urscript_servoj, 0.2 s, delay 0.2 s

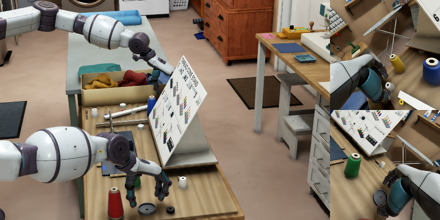R joints 99 75 -90 108 68 -40 21, 694 -396 61, 0 0 -100, 94 34 0, 70, tips 21 13 153, 34 103 155, 9 103 155. L joints 113 56 -102 77 88 -37 6, 879 418 79, 0 0 -100, -95 30 0, 39, tips 21 -28 153, 33 -88 155, 9 -88 154. Torso joints 443. Base. Camera 563 -1747 971, 13 90 -41, 99 -15 -2
servoj([1.7302, 1.3150, -1.5647, 1.8867, 1.1816, -0.6969, 0.3666]) # right
rq_move(106) # right
set_thumb([0.021, 0.013, 0.153]) # right
set_index([0.034, 0.103, 0.155]) # right
set_middle([0.009, 0.103, 0.155]) # right
servoj([1.9690, 0.9856, -1.7820, 1.3488, 1.5321, -0.6523, 0.0981]) # left
rq_move(171) # left
set_thumb([0.021, -0.028, 0.153]) # left
set_index([0.033, -0.088, 0.155]) # left
set_middle([0.009, -0.088, 0.154]) # left
set_torso([0.443])
set_base([0.000, 0.000, 0.0000])

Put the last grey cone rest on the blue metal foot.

servoj([1.6806, 1.3165, -1.5719, 1.8822, 1.1223, -0.6359, 0.3975]) # right
set_index([0.033, -0.088, 0.154]) # left
set_middle([0.009, -0.087, 0.154]) # left
set_base([0.000, 0.000, -0.0001])
